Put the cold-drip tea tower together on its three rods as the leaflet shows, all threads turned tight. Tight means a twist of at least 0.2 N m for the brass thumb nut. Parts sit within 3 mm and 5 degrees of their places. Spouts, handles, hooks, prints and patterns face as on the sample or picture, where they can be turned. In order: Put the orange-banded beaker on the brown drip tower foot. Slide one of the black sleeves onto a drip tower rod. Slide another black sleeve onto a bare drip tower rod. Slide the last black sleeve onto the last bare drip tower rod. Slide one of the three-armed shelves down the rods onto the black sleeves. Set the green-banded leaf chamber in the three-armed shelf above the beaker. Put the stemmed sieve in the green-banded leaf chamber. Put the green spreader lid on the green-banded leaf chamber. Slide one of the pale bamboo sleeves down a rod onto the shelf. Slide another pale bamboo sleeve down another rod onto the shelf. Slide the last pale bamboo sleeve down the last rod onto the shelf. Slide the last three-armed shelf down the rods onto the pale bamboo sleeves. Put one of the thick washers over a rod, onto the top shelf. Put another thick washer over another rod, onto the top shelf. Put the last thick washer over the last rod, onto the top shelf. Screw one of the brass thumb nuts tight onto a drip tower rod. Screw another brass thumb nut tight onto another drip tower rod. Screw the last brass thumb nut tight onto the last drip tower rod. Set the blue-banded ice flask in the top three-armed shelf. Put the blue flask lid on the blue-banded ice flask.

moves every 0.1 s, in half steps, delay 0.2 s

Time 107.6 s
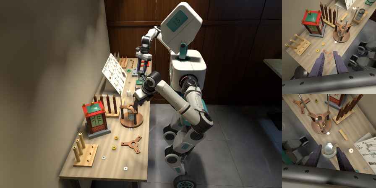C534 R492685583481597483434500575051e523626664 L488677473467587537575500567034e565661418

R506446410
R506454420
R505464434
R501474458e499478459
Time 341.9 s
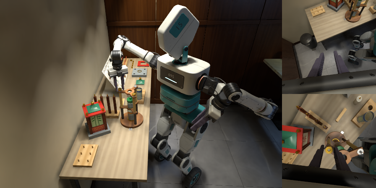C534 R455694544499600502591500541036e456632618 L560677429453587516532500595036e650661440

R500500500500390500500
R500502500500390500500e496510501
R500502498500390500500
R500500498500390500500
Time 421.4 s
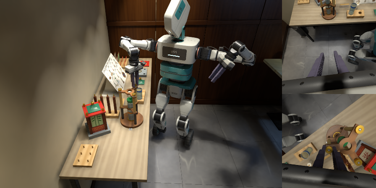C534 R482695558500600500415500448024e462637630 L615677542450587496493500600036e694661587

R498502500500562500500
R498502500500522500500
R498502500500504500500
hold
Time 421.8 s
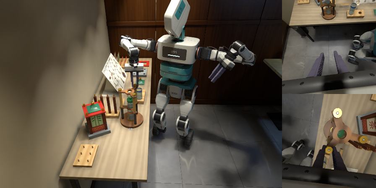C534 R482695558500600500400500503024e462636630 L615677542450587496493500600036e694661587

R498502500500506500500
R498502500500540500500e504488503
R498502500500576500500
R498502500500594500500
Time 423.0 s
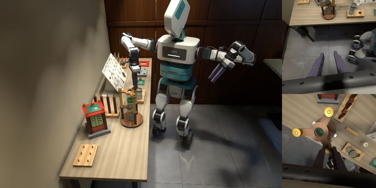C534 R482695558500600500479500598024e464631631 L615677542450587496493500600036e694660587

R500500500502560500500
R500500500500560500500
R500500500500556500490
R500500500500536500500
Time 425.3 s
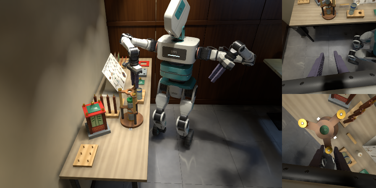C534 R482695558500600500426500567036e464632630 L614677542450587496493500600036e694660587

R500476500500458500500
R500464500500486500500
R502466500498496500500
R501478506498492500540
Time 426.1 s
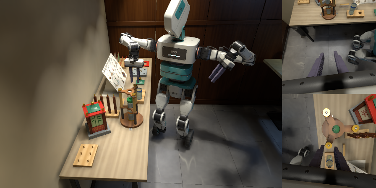C534 R482689562499600496402500521051e460632635 L615677542450587496493500600036e694660587

R503552565492464501500
R505552566492464499500e457524572
R505552566492464499500
R503552565492464499500
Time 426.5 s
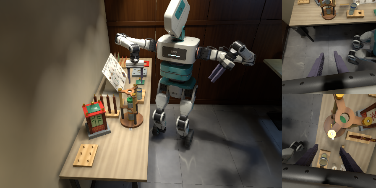C534 R483700575500599490400500495080e450637650 L614677542450587496493500600036e694660587

R505554566492464497500
R505554566492464497500
R505552566494464497500
R505552566495464495500
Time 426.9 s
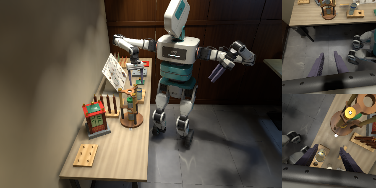C534 R484712590505599484405499467080e443645666 L614677542450587496493500600036e694661587

R503552565493464495500
R503550562493466495500
R505544556495470495500
R503532541496476497500
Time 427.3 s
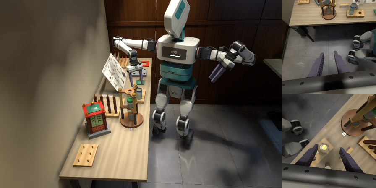C534 R484723604513597481418500443080e441655683 L614677542450587496493500600036e694661587

R501520527498484498500
R502510514
hold
R500502500
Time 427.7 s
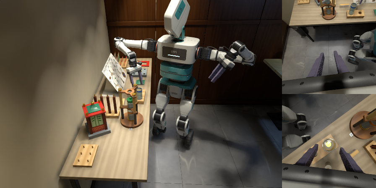C534 R485728610518596480426500433080e441659692 L614677542450587496493500600036e694661587

hold
hold
R501514494500498500500
R502528488
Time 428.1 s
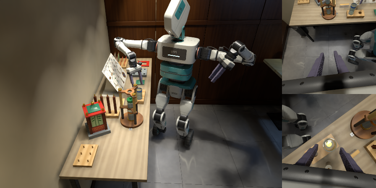C534 R485728611518597481425500433080e441659692 L614677542450587496493500600036e694660587

R504540487
R508546489e499500473
R508546491
R505536493
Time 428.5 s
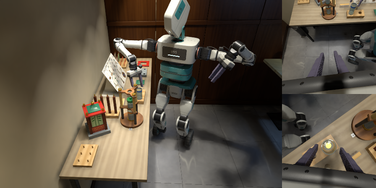C534 R486736608518597481426501433080e441659687 L614677542450587496493500600036e694661587

R505524495500500502500
R503510496
R500504500
hold
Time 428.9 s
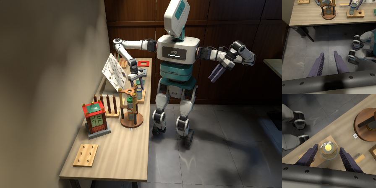C534 R487742607517597481426500433080e440660684 L614677542450587496493500600036e694661587

hold
R500498500500500500464
hold
hold
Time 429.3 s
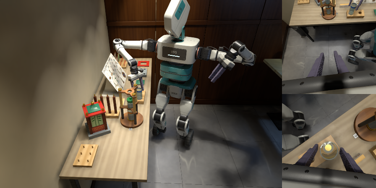C534 R487742607517597481426500433080e440660684 L614677542450587496493500600036e694661587

hold
hold
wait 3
R500484500
R500464500
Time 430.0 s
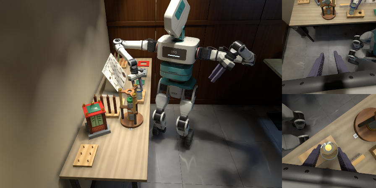C534 R487742607517597481426500433057e440660684 L614677542450587496493500600036e694661587

R500444500
R500426500500502500500
R500410500500504500500
R500398498500506500500
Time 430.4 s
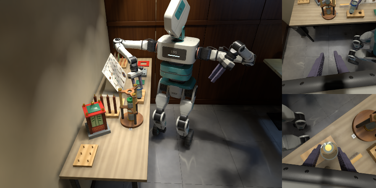C534 R487733607517597481426500433057e441658686 L614677542450587496493500600036e694661587

R500392498500506500500e502470500
R500390498500506500500e503466494
R499390494500506500500e504462489
R498392487500506500500e506458479
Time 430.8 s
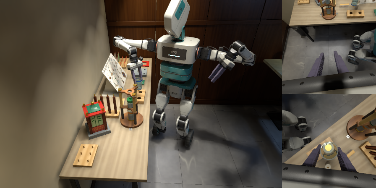C534 R487710607516597480423500436057e441651686 L614677542450587496493500600036e694660587

R495396473500506500500e508452467
R493400460500506500500
R489408445500508500500
R485418432498508500500
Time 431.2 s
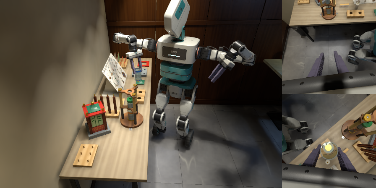C534 R486687603515597480420500440057e443641679 L614677542450587496493500600036e694661587

R482430420498506500500
R479442409498506502500
R479454401498508502500e532462422
R477462399498508502500e538466421
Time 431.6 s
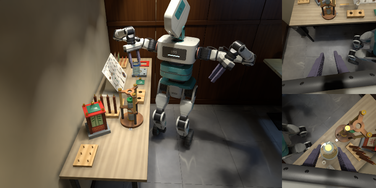C534 R483670587515597479417501444057e448632663 L614677542451587496493500600036e694660587

R477468399498506500500e543474418
R475472396498506500500e550480413
R476476394498508502500
R475488396497508504500
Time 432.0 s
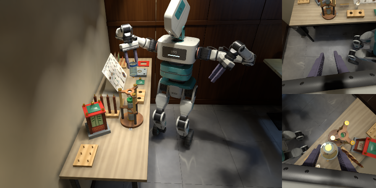C534 R478662565514597479415501448057e458626645 L614677542451587496493500600036e694660587

R481516413498508502500
R483542436498508502500
R486550465
R494548487500504502500
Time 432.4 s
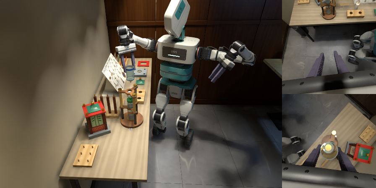C534 R474662545513597478412501453057e469627628 L615677542450587496493500600036e694660587

R498544498
R500540500
R500528500
R498514502
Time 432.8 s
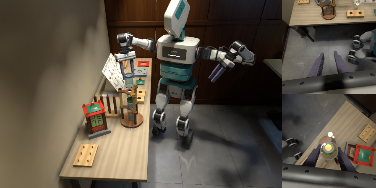C534 R473672542511597477411500455057e466631629 L614677542450587496493500600036e694660587

R500504502
hold
hold
R500500500
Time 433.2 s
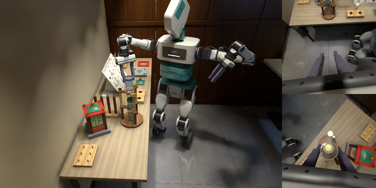C534 R473675542511597477411500455057e465632629 L614677542450587496493500600036e694660587

R500504500
R500508500
R500510500
R500508502
R500508502
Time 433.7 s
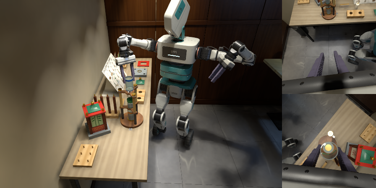C534 R473677542511597477411500455057e464633630 L614677542450587496493500600036e694660587

R500508500
R500510500
R500510500
R500510500
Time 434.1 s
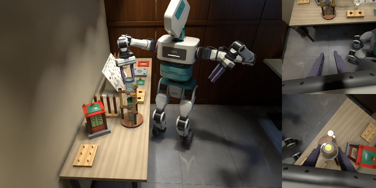C534 R473679542511597477411500455057e463634630 L614677542450587496493500600036e694660587

hold
hold
hold
R500504500500500500515
hold
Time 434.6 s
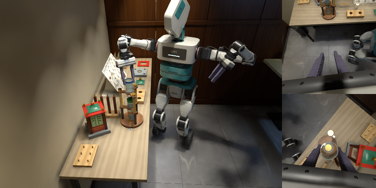C534 R473680542511597477411500455057e463635630 L614677542450587496493500600036e694660587

hold
hold
R500494502
R497480506
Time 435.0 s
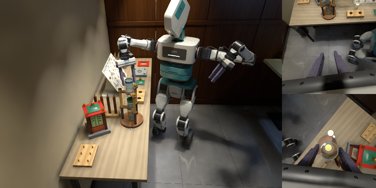C534 R473681542511597477411500455072e463635630 L614677542450587496493500600036e694660587

R496464510
R496452511
R494450513500502500500
R488458512498506498500
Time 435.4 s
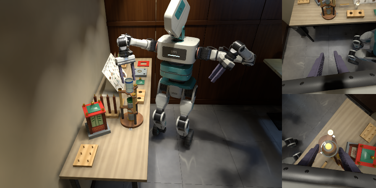C534 R472674544511597477411500455072e463632631 L614677542450587496493500600036e694660587

R475474516496510497464
R451494526494516497500
R429508536494522497500e459504560
R415514544492524497500
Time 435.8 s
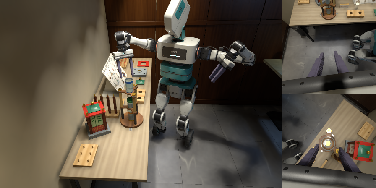C534 R466668548511596474408500462069e460630636 L615677542450587496493500600036e694660587

R408516549492526499500
R406518549492528499500
R406518549490526498500
R404518548490526498500
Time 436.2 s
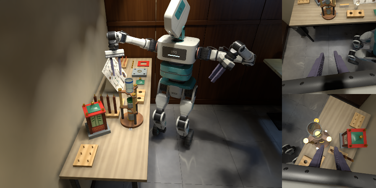C534 R447672558507594466402500481036e451634651 L614677542450587496493500600036e694661587

R404518548492528499500
R404518548492528501500
R407518547492526501500
R413516546492524501500
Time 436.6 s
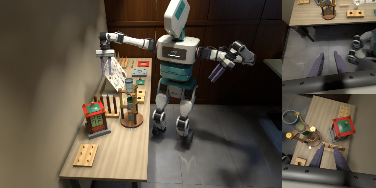C534 R426676569500591459400500501036e445640665 L614677542450587496493500600036e694661587

R426520538494522501500e493514541
R451526524496518501500
R476526512496512501500
R493516505498506502500
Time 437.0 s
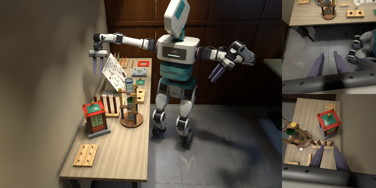C534 R410680577493589455402501518036e443643673 L614677542450587496493500600036e694660587

hold
hold
hold
B499500498
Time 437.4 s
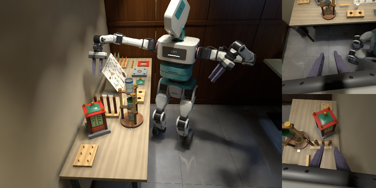C534 R409682577491588454402500520036e442645675 L615677542450587496493500600036e694660587

B497500492
B494500481
R498500502 B490500469
R497500504 L498498502 B486501457
B482501448
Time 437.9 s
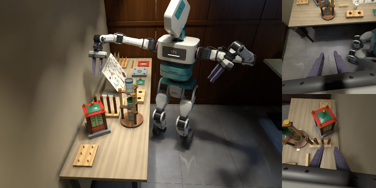C534 R407682585489588455403500524036e444645684 L611677542450587498497500600036e691660583

L498500500 B480501440
R500498502 B478501434
R500500502500502500500 B476502428
R500500502 B475502425
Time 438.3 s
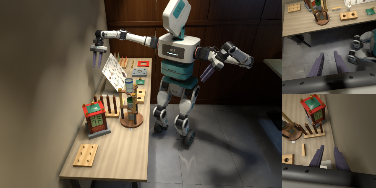C534 R400682622482588457408500540036e455645715 L594677545451587507514500599036e679660571

B474502423
B474502423
B475501425
B477501429
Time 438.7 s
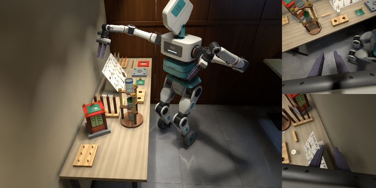C534 R402682673472588462420500561036e477645752 L573677554454587518536500593036e662660559

B479501435
R500500498 B481502442
B483501450
B486501459
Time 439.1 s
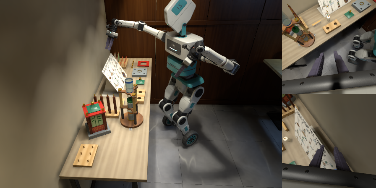C534 R413682719465588469435500576036e502645778 L555677566458587527555500584036e644660553

R498500498 B490500470
L500500498 B494500482
R499502496 B498500493
R499502496 L502500498
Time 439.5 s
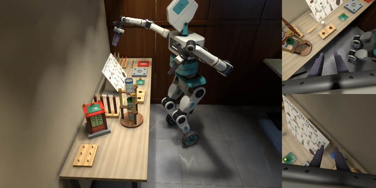C534 R424682741461588473444500583036e516645789 L548677574462587531564500577036e636660551

hold
R500500500500498500500
hold
R500500502500500500500
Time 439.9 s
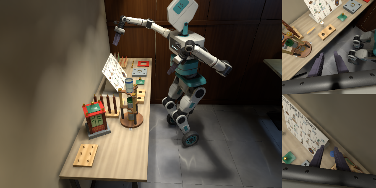C534 R424682742461588474444500583036e516645789 L548677574462587532564500577036e636660551

hold
hold
R498516510
R497534520500502500500
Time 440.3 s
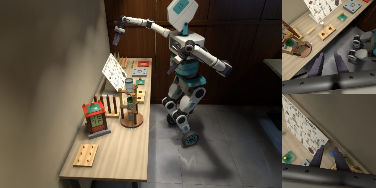C534 R424682742461588473444500583036e516645789 L548677574462587532564500577036e636660551

R495560530500504502500
R494580535500504502500
R493594537498504502500
R492598533498506502500
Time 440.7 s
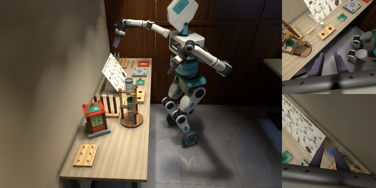C534 R423694748460588474446500584036e518650793 L548677574462587532564500577036e636660551

R493600527500506502500
R496602522500506500500
R497604516500506500500
R498604512500506502500e502520502
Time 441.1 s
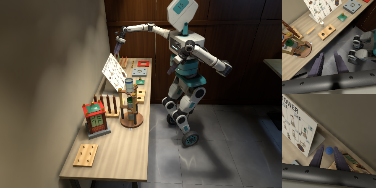C534 R422716754459588475449500586036e520657796 L548677574462587532564500577036e636660551

R499602508500504502500e496518497
R499600504500504502500e489520492
R500590500500504502500
R500572500500504502500
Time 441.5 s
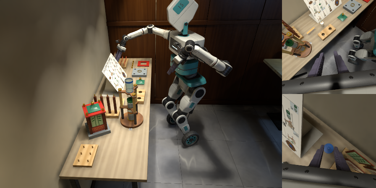C534 R421739756457587477452500588036e519662795 L548677574462587532564500577036e636660551

R500548500
R500528500500502500500
hold
hold
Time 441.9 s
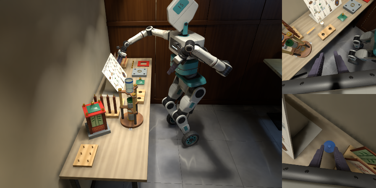C534 R421751756456587477454500589036e517665794 L548677574462587532564500577036e636660551

hold
R500500500
R500502500
R494510499
R488518498
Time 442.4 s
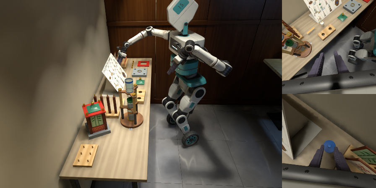C534 R421751756456587478455500589036e517665794 L548677574462587532564500577036e636660551

R481528493
R477538492500500502500
R479536490
R485528493
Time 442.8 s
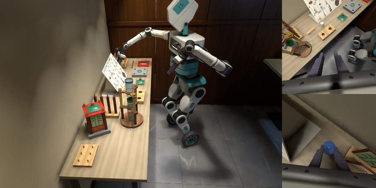C534 R417757755455587477454500589036e513668789 L548677574462587532564500577036e636660551

R489516496
R494508499
R498502500
hold
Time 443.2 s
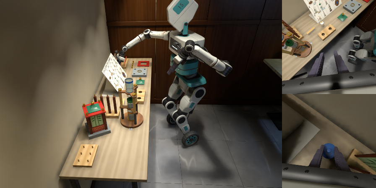C534 R415762754455586477455500589036e511671786 L548677574462587532564500577036e636660551

hold
R500500500500500500464
hold
hold
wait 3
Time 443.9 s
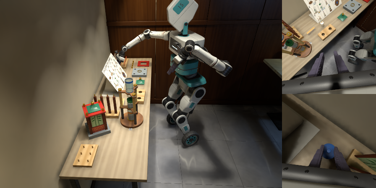C534 R415762753455586477455500589019e511671786 L548677574462587532564500577036e636660551

hold
hold
R500480500
R500456500
R500426500500498500500
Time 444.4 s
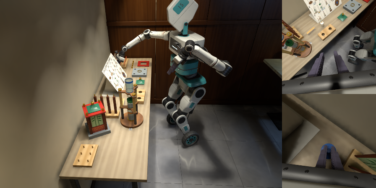C534 R415760753455586477455500589014e511670786 L548677574462587532564500577036e636660551

R502406500498496500500
R500394500498496498500
R500394500500496498500e510462510
R500392500500496500500e510462510
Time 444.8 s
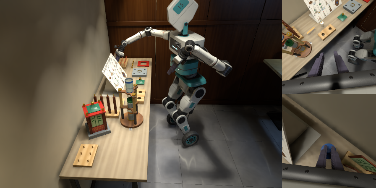C534 R415741754456586476453500588014e514663791 L548677574462587532564500577036e636660551

R500392498500496500500
R500392500500496500500
R498392500500496500500
R500392500
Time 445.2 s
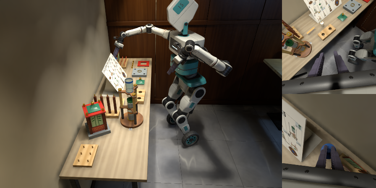C534 R415717753456586475450500587014e516656792 L548677574462587532564500577036e636660551

R500392498500498500500
R500392498500496500500
R501394496e490458478
R503394494500496500500e488452474
